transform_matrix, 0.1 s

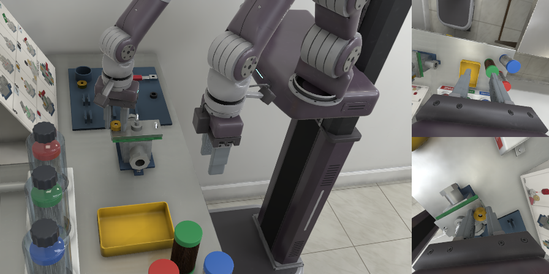R 503 68 958, 1 -1 -100, 95 -32 1, 28. L 357 367 1112, -1 0 -100, -2 100 0, 43. Base. Camera 607 945 1698, -28 -71 -65, -96 25 14
right matrix: 0.316 0.949 0.006 0.503 0.949 -0.316 -0.006 0.068 -0.004 0.008 -1.000 0.958; gripper: 0.028
left matrix: -1.000 -0.016 -0.005 0.357 -0.016 1.000 0.003 0.367 0.005 0.003 -1.000 1.112; gripper: 0.043
base: 0.000 0.000 0.000

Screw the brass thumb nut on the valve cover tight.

right matrix: 0.324 0.946 0.007 0.503 0.946 -0.324 0.001 0.069 0.003 0.006 -1.000 0.958; gripper: 0.039
left matrix: -1.000 -0.016 -0.005 0.357 -0.016 1.000 0.004 0.367 0.005 0.004 -1.000 1.112
